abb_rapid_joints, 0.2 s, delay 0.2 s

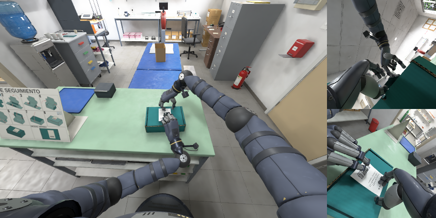R joints 72 5 -68 47 90 -77 -62, 618 19 91, 2 -11 -99, -13 99 -11, 36, tips 15 21 124, 24 72 126, 6 72 125, -10 40 66, -21 39 60. L joints 17 1 -63 88 -89 -87 72, 521 27 102, 77 53 -35, -43 3 -90, 26, tips 14 -26 125, 23 -66 126, 6 -67 125, -10 -40 66, -21 -39 60. Torso joints 748. Base. Head 5 47. Camera 128 7 600, 68 6 -73, 9 -100 0
T_ROB_R: MoveAbsJ [72.1,5.1,-67.5,46.6,89.7,-76.8,-62.4], vmax, fine, tool0;
T_ROB_R: g_MoveTo 36.1;
T_ROB_R: Set_thumb [14.7,21.2,124.4];
T_ROB_R: Set_index [23.5,72.1,125.8];
T_ROB_R: Set_middle [6.2,72.5,125.3];
T_ROB_R: Set_ring [-9.7,40.3,66.3];
T_ROB_R: Set_little [-20.9,39.3,59.7];
T_ROB_L: MoveAbsJ [17.1,1.3,-63.3,87.8,-89.4,-87.2,71.5], vmax, fine, tool0;
T_ROB_L: g_MoveTo 26.1;
T_ROB_L: Set_thumb [13.6,-25.7,124.6];
T_ROB_L: Set_index [23.5,-66.4,125.8];
T_ROB_L: Set_middle [6.2,-67.2,125.3];
T_ROB_L: Set_ring [-9.9,-40.3,66.3];
T_ROB_L: Set_little [-21.4,-38.7,59.8];
Set_torso [748.0];
Set_base [0.0,0.0,0.0];
Set_head [5.1,46.7];

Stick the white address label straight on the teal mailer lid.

T_ROB_R: MoveAbsJ [72.2,4.4,-67.8,45.4,89.6,-77.0,-62.9], vmax, fine, tool0;
T_ROB_R: g_MoveTo 38.7;
T_ROB_R: Set_thumb [15.0,21.6,124.5];
T_ROB_R: Set_index [23.6,73.8,126.2];
T_ROB_R: Set_middle [6.4,75.7,126.3];
T_ROB_R: Set_ring [-9.8,39.6,65.8];
T_ROB_R: Set_little [-21.4,39.3,59.7];
T_ROB_L: MoveAbsJ [13.5,4.5,-66.2,95.7,-91.2,-90.1,67.8], vmax, fine, tool0;
T_ROB_L: g_MoveTo 33.3;
T_ROB_L: Set_thumb [14.3,-18.9,124.7];
T_ROB_L: Set_middle [6.2,-67.4,125.4];
T_ROB_L: Set_ring [-9.9,-40.4,66.4];
T_ROB_L: Set_little [-21.2,-38.7,59.9];
Set_torso [746.9];
